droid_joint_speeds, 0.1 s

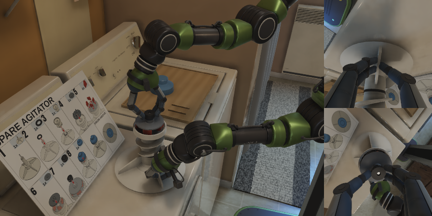R joints -46 52 48 -6 -69 -168, 577 277 227, -13 -7 -99, -82 -55 14, 26, tips 0 -22 146, 12 21 147, -12 20 147. L joints 25 -3 96 15 -47 -162, 526 339 39, 28 -36 -89, 78 62 0, 0, tips 0 9 145, 12 -7 146, -12 -8 146. Torso joints 812. Base. Camera 341 1038 776, 21 -80 -56, -97 -26 1

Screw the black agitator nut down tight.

[-0.01, 0.00, 0.01, -0.06, -0.02, 0.11, 0.93, 0.000, 0.038, -0.020, 0.000, -0.032, -0.019, 0.000, -0.023, -0.019, 0.00, 0.00, 0.00, 0.00, 0.00, 0.00, 1.00, 0.000, 0.000, 0.000, 0.000, 0.000, 0.000, 0.000, 0.000, 0.000, 0.000, 0.000, 0.000, 0.00]
